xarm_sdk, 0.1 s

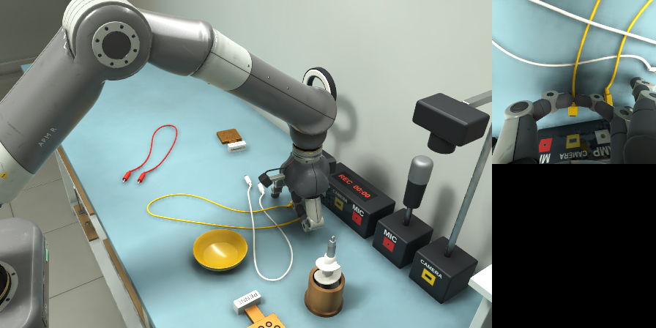R 693 84 16, 4 1 -100, 7 100 1, 0, tips 0 -14 157, 30 106 171, 0 10 159, -30 109 170. Base. Camera 317 -575 689, 28 77 -57, 94 -34 0
arm.set_servo_cartesian([693.2, 83.7, 16.3, 179.4, 2.0, 175.8])
arm.set_gripper_position(1)
arm.move_thumb(0.0, -13.7, 156.6)
arm.move_index(30.3, 105.9, 170.5)
arm.move_middle(0.0, 9.8, 158.7)
arm.move_ring(-30.3, 108.8, 169.8)
base.move(0.0, 0.0, 0.0)

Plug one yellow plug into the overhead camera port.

arm.set_servo_cartesian([692.7, 85.0, 35.1, 179.7, 2.1, 175.8])
arm.set_gripper_position(0)
arm.move_thumb(0.0, -7.1, 153.2)
arm.move_index(30.3, 97.9, 175.5)
arm.move_middle(0.0, -1.5, 152.4)
arm.move_ring(-30.3, 108.2, 170.5)
base.move(-0.2, 0.0, 0.0)
